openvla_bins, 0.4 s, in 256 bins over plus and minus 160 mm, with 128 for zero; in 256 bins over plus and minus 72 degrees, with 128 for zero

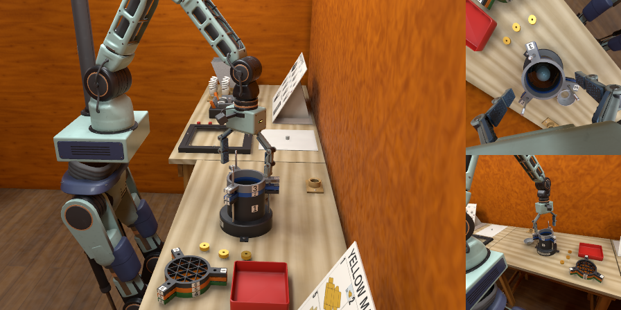R 36 40 1285, 1 92 39, -79 -24 57, 138. Base. Camera 718, -1 -92 -39

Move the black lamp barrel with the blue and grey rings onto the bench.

129 144 135 128 128 128 255 128 128 128
